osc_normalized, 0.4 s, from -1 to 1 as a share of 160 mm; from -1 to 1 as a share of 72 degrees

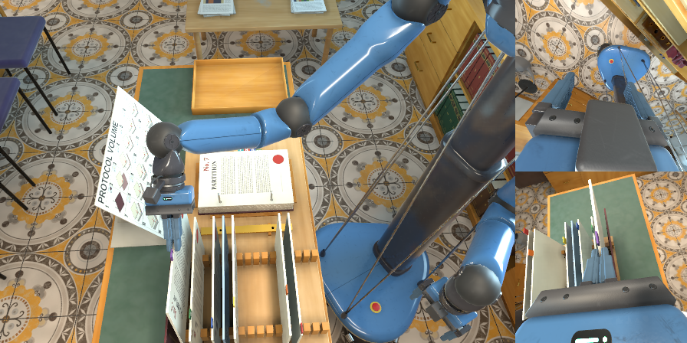R 738 -92 334, 30 64 -71, 90 -43 -1, 5. L 270 282 166, 0 0 -100, 0 -100 0, 94. Base. Camera 743 282 1105, -27 -49 -83, -88 48 1

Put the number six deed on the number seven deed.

[-0.131, -0.371, 0.430, 0.120, -0.028, -0.003, 1.00, 0.000, 0.000, 0.000, 0.000, 0.000, 0.000, -1.00, 0.000, 0.000, 0.000]
